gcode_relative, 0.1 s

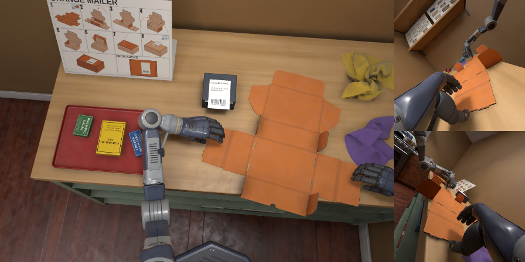R 583 -275 896, 6 53 -85, 10 84 53, 52, tips 15 14 124, 21 80 125, 4 80 125, -12 81 122, -28 83 109. L 538 244 896, 15 -50 -85, -25 81 -53, 52, tips 15 -13 124, 21 -80 125, 4 -80 125, -12 -81 122, -27 -83 109. Base. Camera 191 168 1941, 32 12 -94, 37 -93 1

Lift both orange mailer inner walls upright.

T1 G91 G1 X-0.2 Y0.5 Z-2.0 A0.0 B0.0 C0.0 S51.6
T2 G91 G1 X-0.1 Y-0.2 Z-1.7
